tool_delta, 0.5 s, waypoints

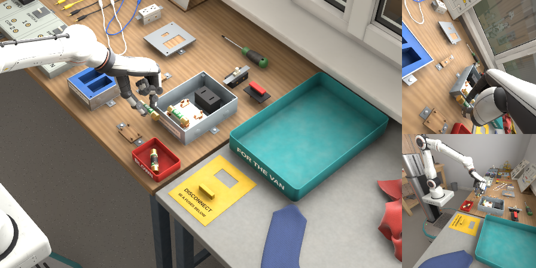R -145 1305 1245, 28 91 -31, 74 0 67, 2, tips 21 50 176, 22 83 178, 9 63 92, -14 59 82, -30 58 74. Base. Camera 1394, 0 75 66, 100 0 0

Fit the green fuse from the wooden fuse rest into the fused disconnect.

R468602515499500500498t503525491i504477491m500501496r499502498l500500499 B500500500
